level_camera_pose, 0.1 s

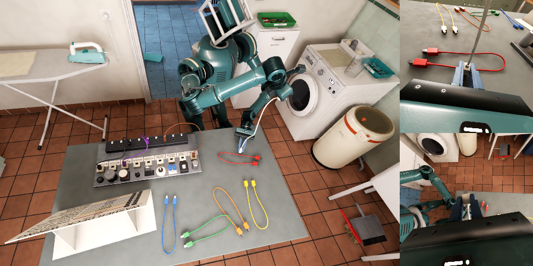R 373 547 577, 52 82 25, 42 1 -91, 17. L 292 935 539, -23 45 -86, -96 2 27, 13. Base. Camera 968, 5 82 57, 100 -6 0
R593637394552582525542501409017 L573734385477545414404502527013 B500500500

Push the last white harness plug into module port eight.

R593631394555580522536501407000 L573727385477545414404502527000
